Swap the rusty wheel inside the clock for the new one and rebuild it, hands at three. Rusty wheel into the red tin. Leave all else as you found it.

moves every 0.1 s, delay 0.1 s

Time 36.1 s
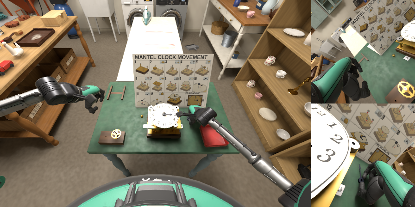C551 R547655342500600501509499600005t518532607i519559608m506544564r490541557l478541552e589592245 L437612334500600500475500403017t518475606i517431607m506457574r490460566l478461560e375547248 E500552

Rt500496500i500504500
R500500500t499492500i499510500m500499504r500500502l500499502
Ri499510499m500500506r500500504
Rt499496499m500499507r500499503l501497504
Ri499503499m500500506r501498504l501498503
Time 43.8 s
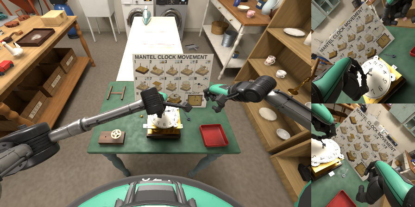C551 R559612334500600500466500594019t517523606i517571607m506543574r490540566l478539560e617565242 L500617324501600500487500401005t518468607i518440608m507456564r490459558l478459552e416580276 E500552

L454514456500485500500
L459524461500487501500
L468540469499490501500e475501470
L476552477499493501500e483502474
L481555483499494501500e489504478
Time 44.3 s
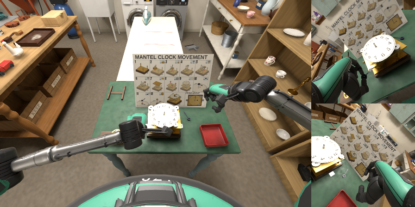C551 R559612334500600500466500594019t517523606i517571607m506543574r490540566l478539560e617565243 L484632309500600500504500400005t518468607i518441608m507456564r490459558l478459552e402582260 E500552

L486550487500496500500i501506497r500499499e495506482
L490540490500497500500e498505487
L494531493e501504492
L497523497
L500519499
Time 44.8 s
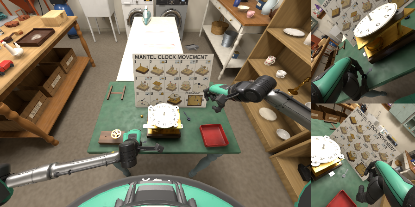C551 R559612334500600500466500594019t517523606i517571607m506543574r490540566l478539560e617565243 L479653304500600500509500400005t518468607i518441608m507456564r490458557l479459552e401584254 E500552

L500513500
L500508500
L499505500
hold
hold
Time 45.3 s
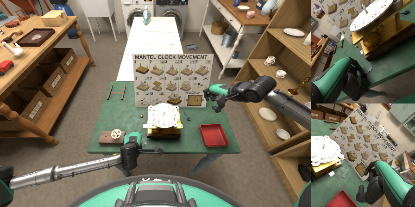C551 R559612334500600500466500594019t517523606i517571607m506543574r490540566l478539560e617565243 L479655305500600500509500400004t517467606i518440608m507456564r490458557l479459552e402585254 E500552

hold
Lt500499500i500503499
Lt500499500i500501500
Lt500501500i500499500
Lt500503501i500498500
Lt500504501i500498500
Lt500504500i500497500
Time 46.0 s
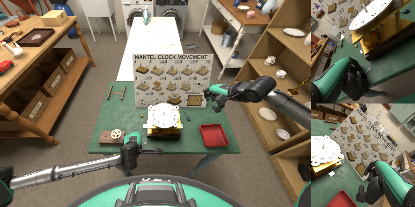C551 R559612334500600500466500594019t517523606i517571607m506543574r490540566l478539560e617565242 L479656304500600500509500400007t517469606i518439608m507456564r490458557l479459552e402585253 E500552

Lt500509501i499489500m500501504r500501502l500501502
Li498487499m500500506r500501504l500501504
Lt500504500i498488499m500501507l500501503
Lm500500506
L500495500i500499500m500500505r500501505l501501504
